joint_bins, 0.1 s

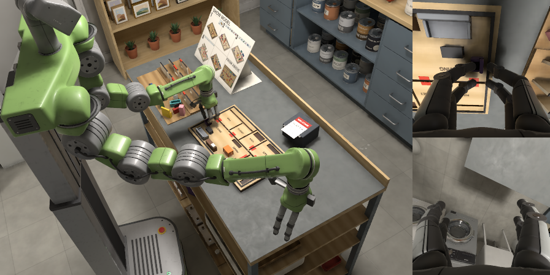R joints 26 52 33 25 125 142 58, 624 -466 298, 0 0 -100, 76 64 0, 126, tips 18 -74 147, 18 74 147, -18 74 147, -18 -74 147. L joints 12 -7 56 46 39 -116 -44, 511 287 49, 0 0 -100, -34 94 0, 19, tips 18 17 147, 18 -18 147, -18 -16 147, -18 16 147. Torso joints 797. Base. Camera 327 -1055 1353, 8 68 -73, 97 -21 -10

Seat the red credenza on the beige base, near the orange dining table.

128 128 129 128 128 128 128 255 128 128 128 128 128 128 128 128 128 128 128 128 131 120 136 134 130 123 128 36 128 128 128 128 128 128 128 128 128 128 128 128 128 128 128 128
